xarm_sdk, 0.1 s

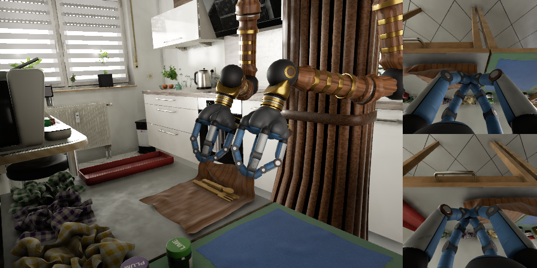R 502 -48 831, 46 0 -89, 63 70 33, 3, tips 0 -12 175, 11 -2 175, -1 11 175, -12 1 176. L 501 146 833, 46 -1 -89, -62 71 -33, 6, tips 0 14 174, 11 1 173, -2 -12 173, -11 0 173. Base. Camera 1007 630 1100, -58 -79 -22, -80 60 -5
right.set_servo_cartesian([502.0, -48.2, 830.6, 159.7, 18.9, 131.4])
right.set_gripper_position(12)
right.move_thumb(0.0, -11.7, 175.3)
right.move_index(11.2, -1.7, 175.0)
right.move_middle(-1.2, 10.7, 175.5)
right.move_ring(-12.1, 0.6, 176.1)
left.set_servo_cartesian([500.6, 146.3, 833.4, -159.6, 18.9, -132.2])
left.set_gripper_position(26)
left.move_thumb(0.0, 13.5, 174.3)
left.move_index(11.4, 1.4, 173.3)
left.move_middle(-1.6, -12.1, 173.4)
left.move_ring(-11.5, 0.1, 173.3)
base.move(0.0, 0.0, 0.0)

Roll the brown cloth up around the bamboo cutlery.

right.set_servo_cartesian([512.3, -48.7, 831.6, 163.6, 15.6, 132.0])
right.set_gripper_position(0)
right.move_thumb(0.0, -6.1, 172.0)
right.move_index(2.2, 0.3, 168.7)
right.move_middle(0.3, -0.2, 168.8)
right.move_ring(-0.4, 0.1, 169.0)
left.set_servo_cartesian([512.3, 146.3, 835.1, -163.4, 15.5, -133.3])
left.set_gripper_position(0)
left.move_thumb(0.0, 10.0, 172.3)
left.move_index(4.7, -0.4, 169.4)
left.move_middle(-0.4, -5.0, 169.3)
left.move_ring(-6.2, 0.3, 169.9)
base.move(-0.1, 0.0, 0.0)
